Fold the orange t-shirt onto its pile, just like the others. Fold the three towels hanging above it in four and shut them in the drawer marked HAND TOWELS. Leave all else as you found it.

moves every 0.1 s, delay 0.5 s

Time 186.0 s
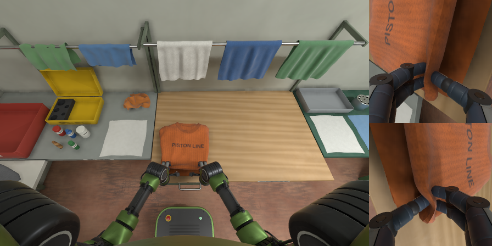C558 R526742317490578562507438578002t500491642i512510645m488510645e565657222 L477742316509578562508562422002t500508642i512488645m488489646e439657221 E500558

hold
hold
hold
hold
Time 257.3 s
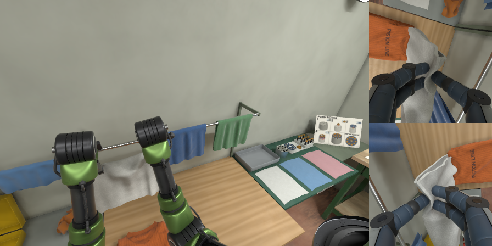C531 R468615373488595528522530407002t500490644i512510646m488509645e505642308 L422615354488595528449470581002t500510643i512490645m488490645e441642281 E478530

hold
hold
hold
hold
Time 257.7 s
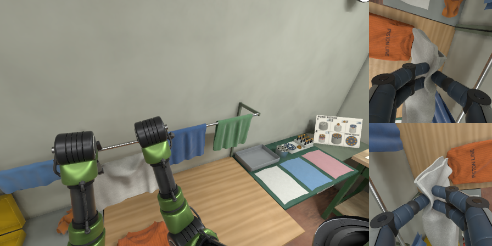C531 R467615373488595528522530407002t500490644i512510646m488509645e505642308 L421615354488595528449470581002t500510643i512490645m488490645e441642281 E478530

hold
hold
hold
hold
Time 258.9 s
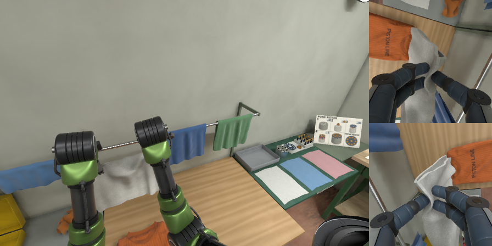C531 R467615373488595528522530407002t500490644i512510646m488509645e505642308 L422615354488595528449470581002t500510643i512490645m488490645e441642281 E478530

hold
hold
hold
hold
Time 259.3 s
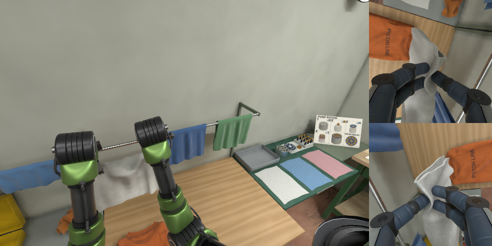C531 R467615373488595528522530407002t500490644i512510646m488509645e505642308 L422615354488595528449470581002t500510643i512490645m488490645e441642281 E478530

hold
hold
hold
B500499500
B500494499
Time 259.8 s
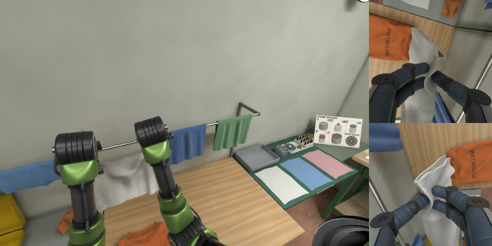C531 R467615373488595528522530407002t500490644i512510646m488509645e505642308 L422615354488595528449470581002t500510643i512490645m488490645e441642281 E478530

L501499499 B499485497
B499474495
B498465494
B498457493
B498450491
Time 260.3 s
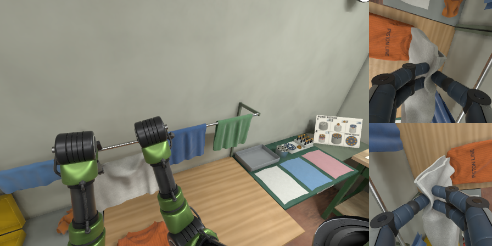C531 R468615373488595528522530407002t500490644i512510646m488509645e505642308 L422615354488595528449470581002t500510643i512490645m488490645e441642281 E478530

B497444490
B497440490
B497438489
B497437489
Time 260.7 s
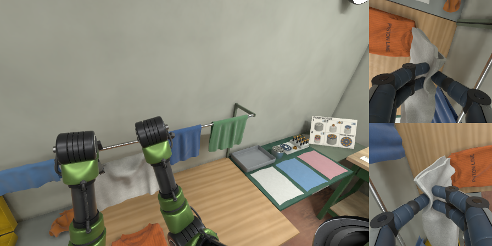C530 R469615374489595528522530407002t500490644i512510646m488509645e508642309 L423615354489595528449470581002t500510643i512490645m488490645e444642282 E478530

B497438489
B497440489
B497444490
B497450491
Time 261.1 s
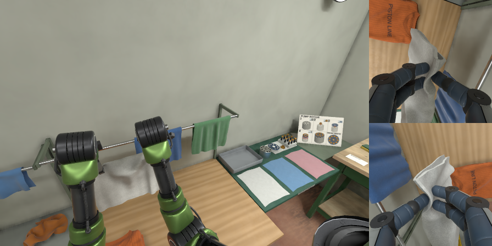C531 R468615373488595528522530407002t500490644i512510646m488509645e509642309 L422615354488595528449470581002t500510643i512490645m488490645e445642282 E478530

B498457492
B499464494
B499473496
B499483497
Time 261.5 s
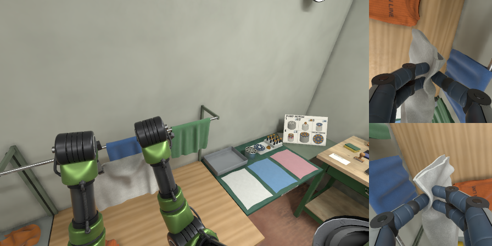C531 R467615373488595528522530407002t500490644i512510646m488509645e505642308 L421615354488595528449470581002t500510643i512490645m488490645e441642281 E478530

B499493498
hold
hold
hold
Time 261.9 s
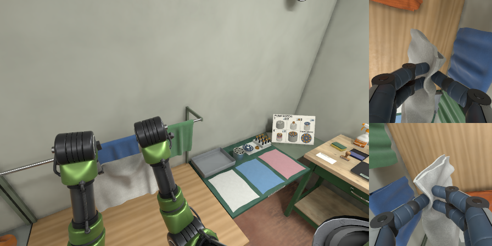C531 R467615373488595528522530407002t500490644i512510646m488509645e503642307 L421614354488595528449470581002t500509643i512490645m488490645e439642281 E478530

hold
hold
hold
hold
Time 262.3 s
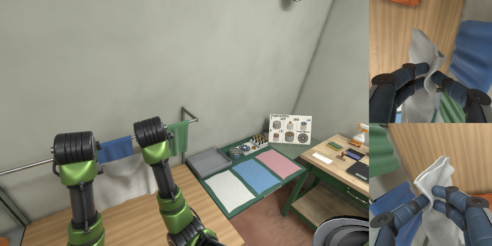C531 R467615373488595528522530407002t500490644i512510646m488509645e503642307 L421615354488595528449470581002t500509643i512490645m488490645e440642281 E478530

hold
hold
hold
R500501498 L500501498
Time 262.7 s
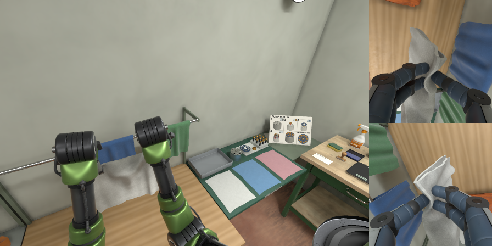C531 R468615373488595528522530407002t500490644i512510646m488509645e506642308 L422615354488595528449470581002t500509643i512490645m488490645e442642281 E478530

R501504499e500504501 L501504499e499504500
R501509499e500509501 L501509499e499509501
R501514499e500515502 L501514499e499515501
R501519499e500520501 L500519499e499520501
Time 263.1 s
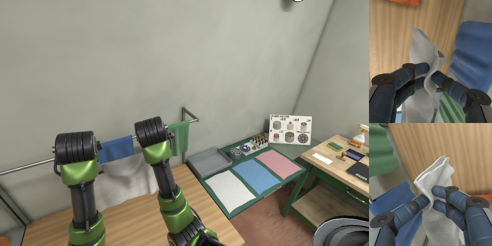C531 R467615373488595528522530407002t500490644i512510646m488509645e505642308 L422615354488595528449470581002t500509643i512490645m488490645e441642281 E478530

R500524499e501524500 L500524499e499524500
R500528498e502527499 L500528498e500527498
R500529498e502528498 L501530498e500528497
R501527498e501527499 L501527498e500527498
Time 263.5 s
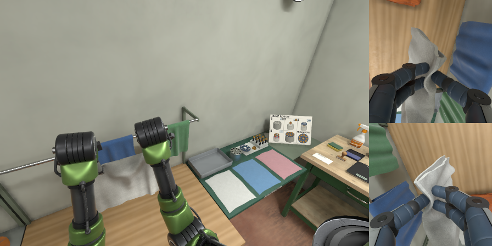C531 R467615373488595528522530407002t500490644i512510646m488509645e505642308 L422615354488595528449470581002t500509643i512490645m488490645e441642281 E478530

R501525498e500525501 L501525498e499525500
R501526499e501526501 L501525499e499525500
R501524499e500525501 L500524499e499524501
R500525499e500525501 L500525499e499525500
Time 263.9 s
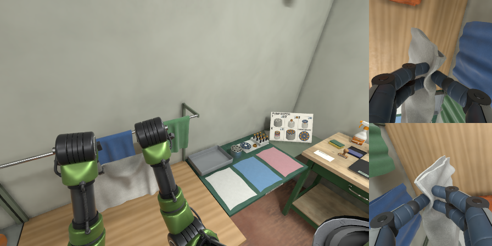C531 R467616373488595528522530407002t500490644i512510646m488509645e505642308 L421616354488595528449470581002t500509643i512490645m488490645e441642281 E478530

R500525498e500525501 L500525498e499525500
R500524498e500525501 L501524498e500525501
R501524498e500525501 L501525498e500525501
R501523499e500524502 L501524499e499524501
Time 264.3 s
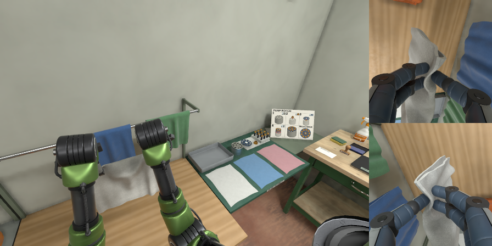C531 R467616373488595528522530407002t500490644i512510646m488509645e506644307 L422616354488595528449470581002t500509643i512490645m488490645e441644280 E478530

R501525499e501525501 L500525499e499525500
R501524499e500524501 L500524499e499524501
R500525499e500525500 L500525499e499525500
R500524499e500524501 L501523499e500524501
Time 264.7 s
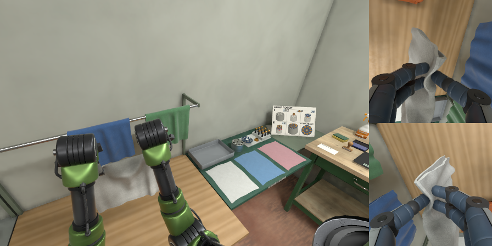C531 R467617373488595528522530407002t500490644i512510646m488509645e506644307 L421617354488595528449470581002t500509643i512490645m488490645e441644280 E478530

R500524498e500525501 L501524499e500524501
R501524498e500525501 L501524498e500525501
R501524498e500525501 L501524498e499525501
R501525499e500525501 L500525498e499525500
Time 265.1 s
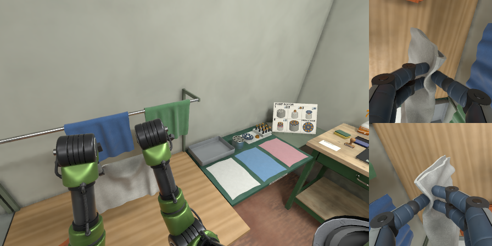C531 R467616373488595528522530407002t500490644i512510646m488509645e506643307 L421616354488595528449470581002t500509643i512490645m488490645e441643280 E478530

R500525499e500525501 L500525499e499525500
R500525499e500525501 L500525499e499525500
R500524499e500525501 L501524499e500524501
R501524499e500525501 L501524499e500524501
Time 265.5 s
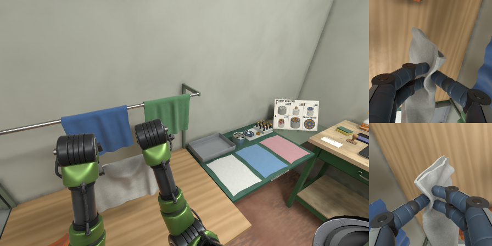C531 R467616373488595528522530407002t500490644i512510646m488509645e506643307 L422616354488595528449470581002t500509643i512490645m488490645e441643280 E478530

R501523499e500524501 L501523499e499524501
R501521499e499523502 L500521499e499522502
R500517499e498519504 L500516499e499519504
R500512498e498514503 L500511498e499514504
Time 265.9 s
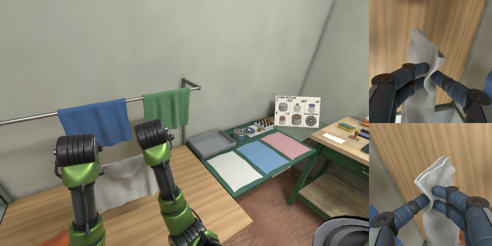C531 R467616373488595528522530407002t500490644i512510646m488509645e506643307 L421616354488595528449470581002t500509643i512490645m488490645e441643280 E478530

L500506498
hold
hold
R501500499 L501500499
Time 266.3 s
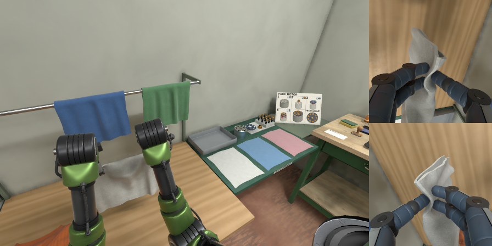C531 R467616373488595528522530407002t500490644i512510646m488509645e505643308 L422616354488595528449470581002t500509643i512490645m488490645e441642281 E478530

hold
hold
hold
hold
